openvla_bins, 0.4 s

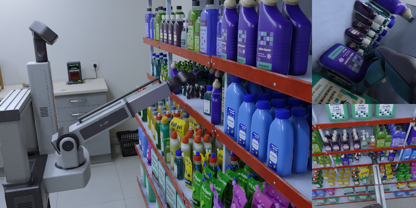R 330 -127 1833, 98 13 18, -14 -26 96, 93, tips 15 -10 122, 21 103 119, 4 104 123, -13 106 120, -28 101 99. Base. Camera 832, -4 -96 -27

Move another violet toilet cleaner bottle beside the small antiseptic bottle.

131 129 129 128 129 129 255 128 128 128 128 127 129 128 128 128 128 128 128 128 127 129 128 128 128
